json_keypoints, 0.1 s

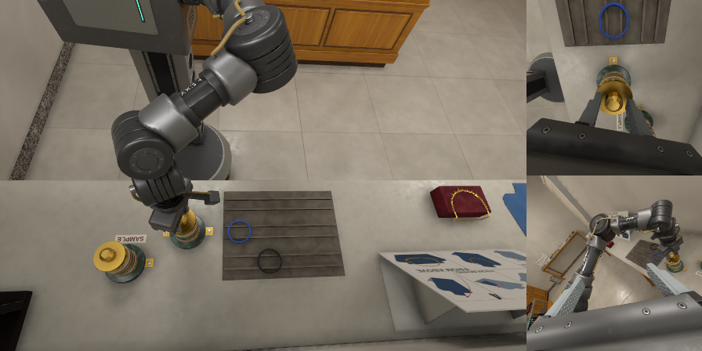R 330 65 515, 22 88 -42, 83 -39 -40, 110. L 595 229 122, 0 0 -100, 99 -16 0, 42. Base. Camera 790 378 765, -45 6 -89, -5 99 9
{"right": {"points": [303.7, -41.2, 565.3, 275.7, 90.0, 540.5, 383.7, 39.0, 489.1]}, "left": {"points": [595.0, 229.5, 241.8, 626.2, 224.3, 122.0, 564.8, 234.3, 121.7]}, "base": [0.0, 0.0, 0.000]}

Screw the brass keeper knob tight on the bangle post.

{"right": {"points": [303.4, -41.5, 565.1, 275.4, 89.7, 540.3, 383.4, 38.7, 489.0]}, "left": {"points": [593.7, 229.0, 241.6, 623.8, 238.8, 121.8, 564.8, 219.3, 121.5]}, "base": [-0.1, 0.0, 0.000]}
